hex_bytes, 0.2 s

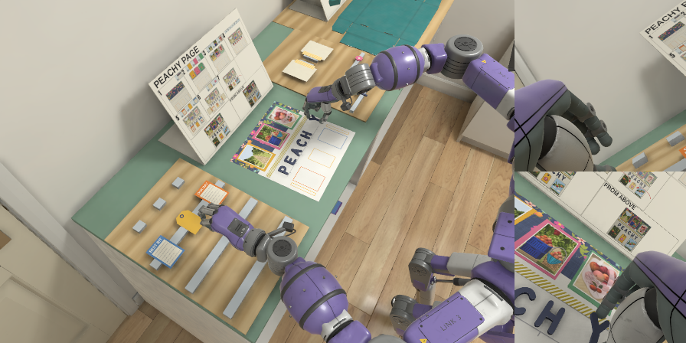R 189 900 840, 0 100 0, -87 0 49, 18, tips 15 23 124, 15 69 125, 6 44 69, -10 41 61. L -117 843 438, -60 70 37, 60 71 -37, 20, tips 15 -30 125, 24 -65 125, 6 -65 125, -10 -40 66. Base. Camera 947, 0 82 57, 100 0 0

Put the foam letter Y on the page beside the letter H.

83B816825800800800F81800800800800800800800800800800800800800800800800800800C9D800800800800800800800800800800800800800800800
